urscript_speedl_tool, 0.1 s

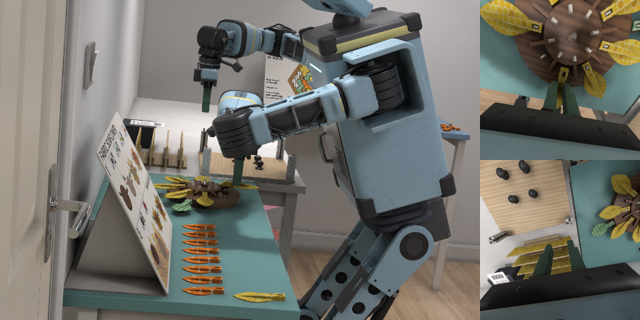R -62 385 2326, 0 100 0, 7 0 -100, 28. L 50 527 2040, 0 100 0, -8 0 100, 11. Base. Camera 587, 2 22 97, 99 -11 0

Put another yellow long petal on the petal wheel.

speedl(in_tool([0.000, 0.000, 0.000, 0.00, 0.00, 0.00]), a=5) # right
rq_move(189) # right
speedl(in_tool([0.000, -0.002, 0.020, 0.00, 0.00, 0.00]), a=5) # left
rq_move(240) # left
set_base([0.000, 0.000, 0.00])
